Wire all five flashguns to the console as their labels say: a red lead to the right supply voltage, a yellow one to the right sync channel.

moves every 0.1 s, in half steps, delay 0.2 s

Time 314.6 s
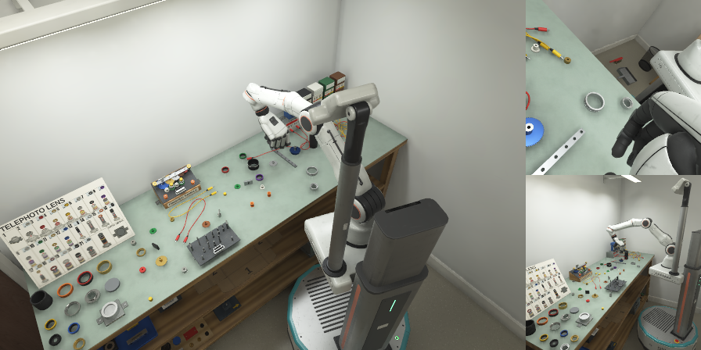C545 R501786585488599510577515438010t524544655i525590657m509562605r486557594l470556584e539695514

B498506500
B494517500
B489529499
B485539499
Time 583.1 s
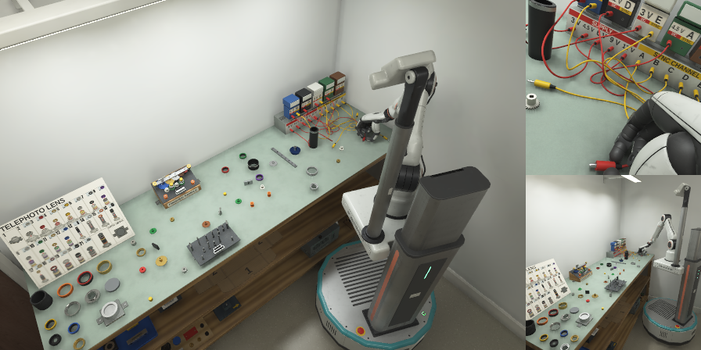C545 R624824628483597485435500576000t524550654i526580657m509561605r486557594l470555584e640687548

Rt501509496i502490495m500500495
Rm500500495r500500496l501501496
R501502497t501510497m500500495r500500496l501501497
Ri501492497m500500496r500500496l501501497
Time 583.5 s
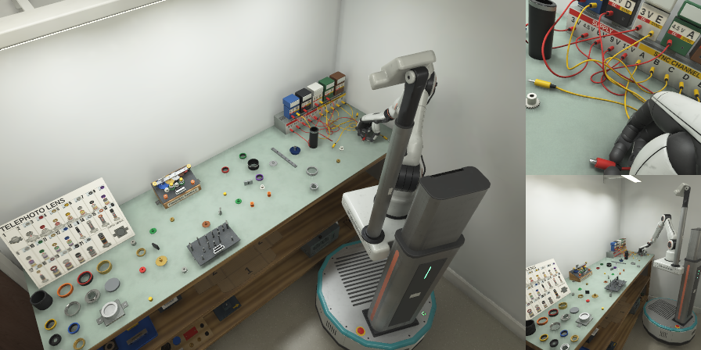C545 R624824628483597485435500576000t525551653i526578655m509561600r486557590l470556581e640687548

Rm500500496r500501496l500501497
Ri502491496m500500496r499501496l500501497
Rm500500496r499501496l500501497
Rm500501496r499501496l500501497
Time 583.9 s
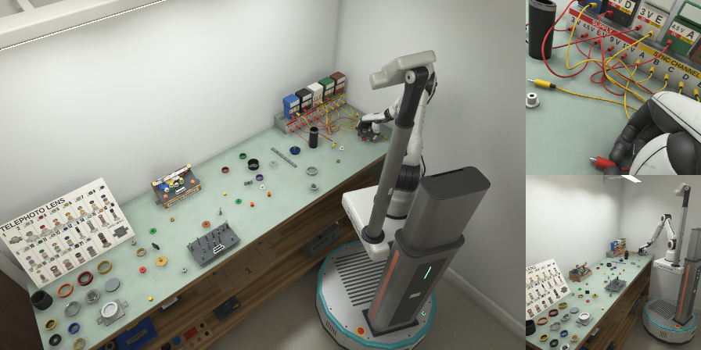C545 R625824628483597485435500576000t525552653i526578656m509562594r486558584l470558576e641687548

hold
Rm500502498r500502498l500501498
hold
R499500498
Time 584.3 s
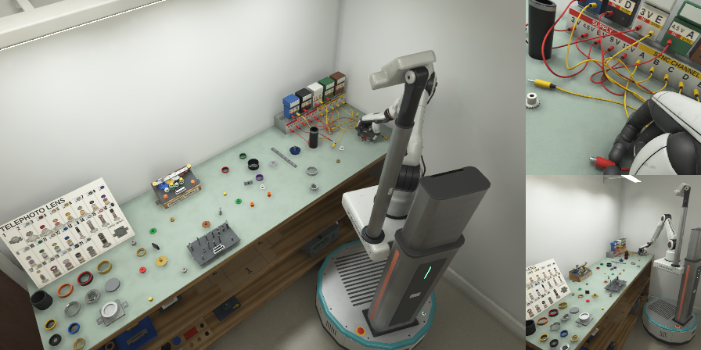C545 R625824628483597485435500576000t525552654i527578656m509564589r486560580l469560572e641687548

R499496498t500507497i501493497r500501499
R499492498t500502499i500498499r499500500
R499488498t500499500i500501500r500499500
R499486498t500499500
R502486499t500498500i500502500
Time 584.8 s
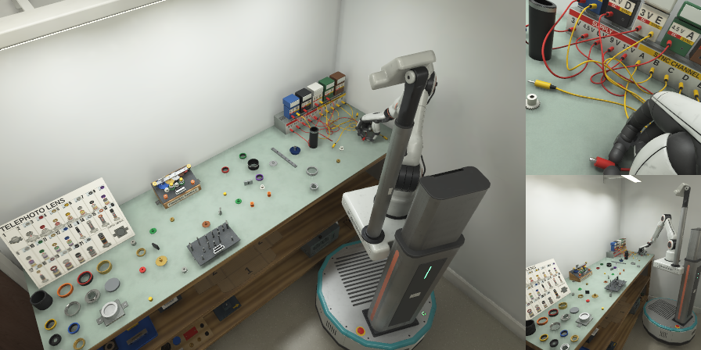C545 R624823628483597485435500576000t525551654i527579656m509564589r486560580l469560572e640687548

R513478508t500498499i500502499
R523472516t500494500i499507500m500499503r500500502l500499502
R518480512t500494500i499509500m500499508r500499505l500499504
Rt500496501i499507501m500499508l500498504
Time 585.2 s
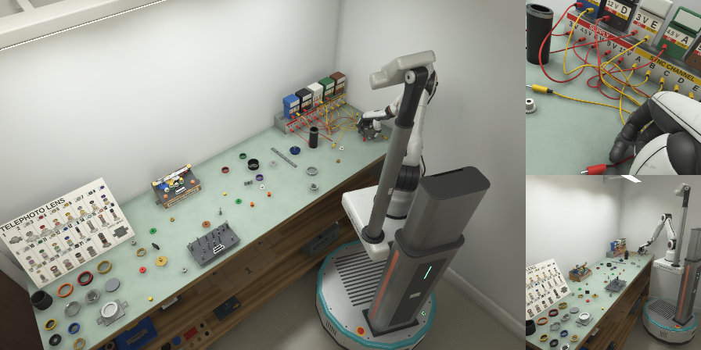C545 R627818630483597485435500576004t525548653i526583656m509564590r486559580l469559572e641686547

Rm500500509r500498509l501497507
Ri499501500m500499508r500499507l501499505
R499496498t500503500i500497500m500499507r500500507l501499507
R499484498502498499500t500505499i500497499m500500503l501499504
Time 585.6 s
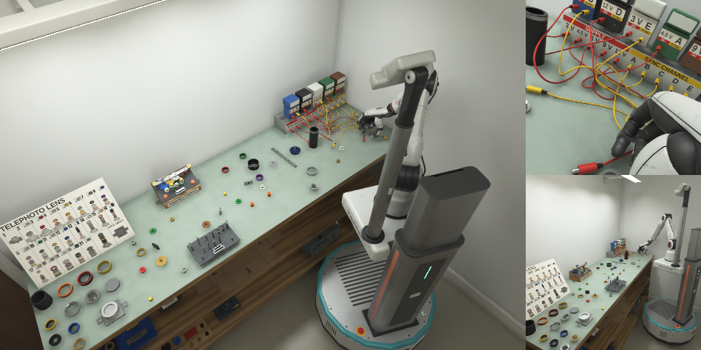C545 R628818631483597485435500576011t525544654i525590657m509562602r486557590l469556580e641686547

R499472498502494499500t500502500i500498500l501499503
R495478496502478499500t500501499i500498499
R491494494500466500500t500505498i501494497m500500496r500500497l500501497
R490512492497474499500t500499500i500499500m500500501r500499500l500501500
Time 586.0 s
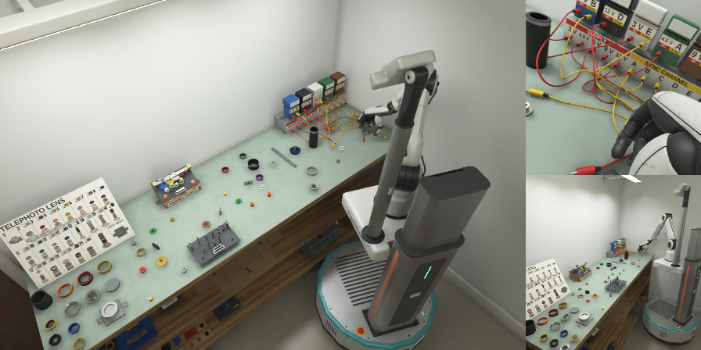C545 R627814631485598485429500571006t525547654i525587656m509562605r486558593l470555585e640685546

R493520493t500503499i500496499m500500499r500500498l500500499
R497514495t499497502i499502502m500500503r500500502l500500502
R499504496501500502500
hold
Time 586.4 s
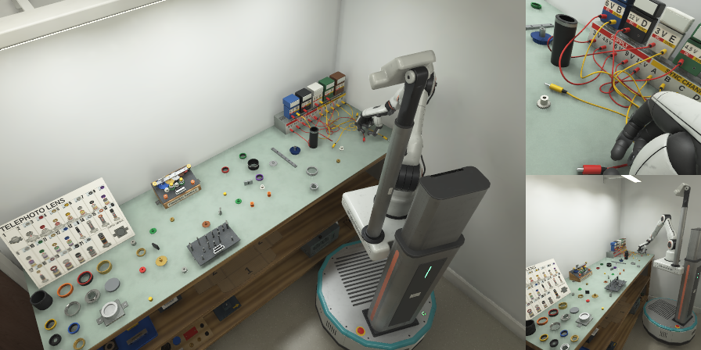C545 R626817630487598482421501562002t525549653i525584655m509562604r486557592l470556583e641688549

Rt500499500i500501500
R498502497
R491514487
R485528477500502500500
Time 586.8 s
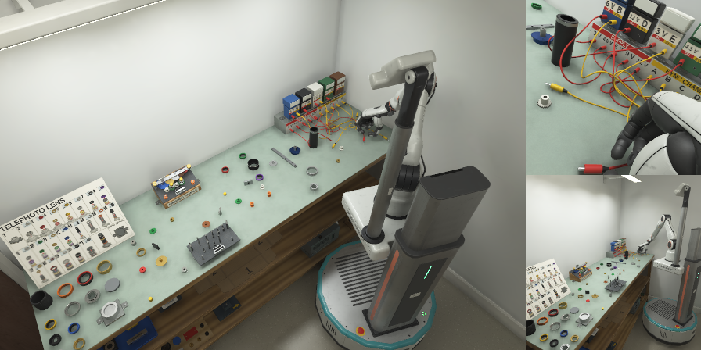C545 R626817629486598483421500562006t524547654i525587657m509562606r486557594l469556585e641688549

R488528479
R493522486
R497514495
R498510497
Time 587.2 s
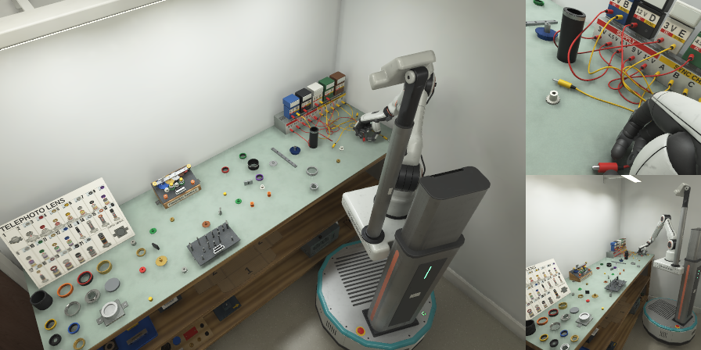C545 R623824626486597483422500563006t524547654i525587656m509562606r486557594l469556585e641689550

Rt500500501
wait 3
R499502498
Rt500504501i500496501
hold
Ri500495500
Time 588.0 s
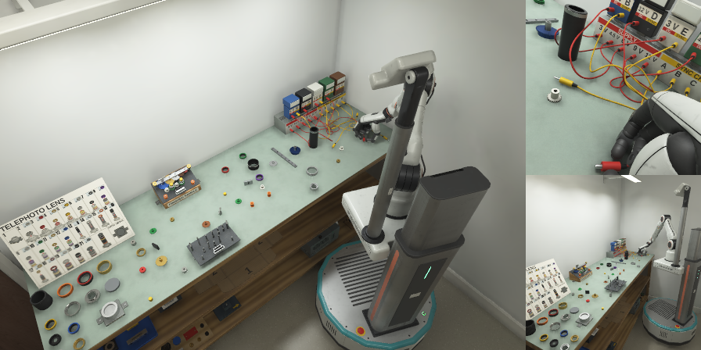C545 R623824626486598483422500563004t525548654i525586656m509562606r486557594l469556585e640689550

R501500497t500503500i501495500
Rt499499500i500500501
Rt500502498i501498498m500500498r500500499l501500499
Rt501506497i501494496m500500495r500500496l501500496
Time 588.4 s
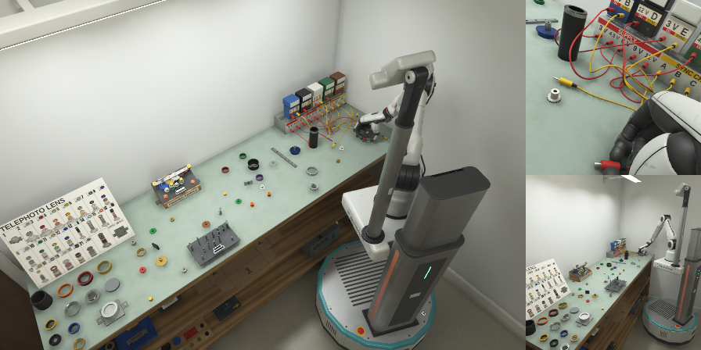C545 R623824626486598483422500563000t525551654i526581657m509562606r486557594l469556585e640689550

Rt501509496i501491495
R499500498m500500495r500500496l501501496
Rt500506498i501495498m500500495r500500496l501501496
R501502497t500505499i501496499r499500496
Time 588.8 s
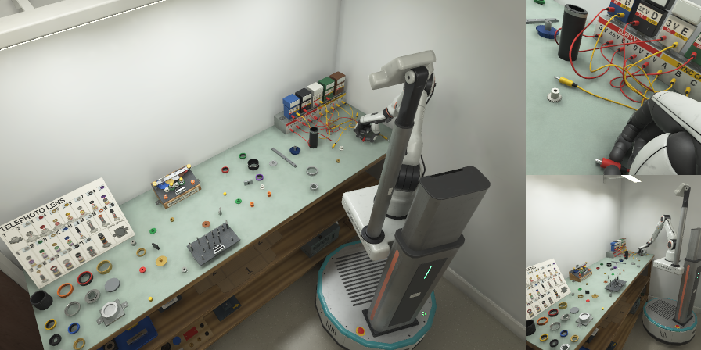C545 R623824626486598483422500563000t525552653i526579655m509562599r486557589l470557580e641689550

Rt500506498i501495498m500500496r499501496l500501497
Rt500507497i501493497m500500496r500501496l500501497
Rt500508497i501492497m500500496r500501496l500501497
R499500498i501491496m500501496r500501496l500501497
